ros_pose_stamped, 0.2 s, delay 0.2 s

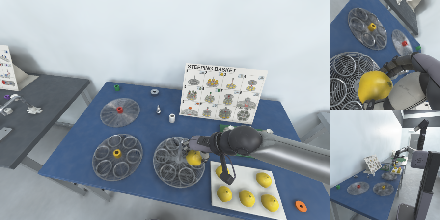R 355 -52 192, 0 -2 -100, 37 93 -1, 46, tips 13 8 105, 20 67 105, 5 67 105, -8 36 47. Base. Head 10 48. Camera 128 12 667, 66 12 -74, 17 -99 0
pose: {position: {x: 0.3554, y: -0.0519, z: 0.1925}, orientation: {x: 0.190, y: 0.982, z: -0.007, w: 0.004}}
gripper: {position: 0.0460}
thumb: {thumb_x: 0.0127, thumb_y: 0.0084, thumb_z: 0.1046}
index: {index_x: 0.0200, index_y: 0.0668, index_z: 0.1053}
middle: {middle_x: 0.0051, middle_y: 0.0671, middle_z: 0.1052}
ring: {ring_x: -0.0084, ring_y: 0.0357, ring_z: 0.0468}
base: {forward: 0.0000, left: 0.0000, turn_left: 0.000}
head: {pan: 0.173, tilt: 0.835}

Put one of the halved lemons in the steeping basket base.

pose: {position: {x: 0.3407, y: 0.0270, z: 0.1111}, orientation: {x: 0.094, y: 0.996, z: -0.002, w: 0.001}}
gripper: {position: 0.0311}
thumb: {thumb_x: 0.0135, thumb_y: 0.0220, thumb_z: 0.1034}
index: {index_x: 0.0192, index_y: 0.0600, index_z: 0.1044}
middle: {middle_x: 0.0051, middle_y: 0.0604, middle_z: 0.1040}
base: {forward: -0.0001, left: 0.0000, turn_left: 0.000}
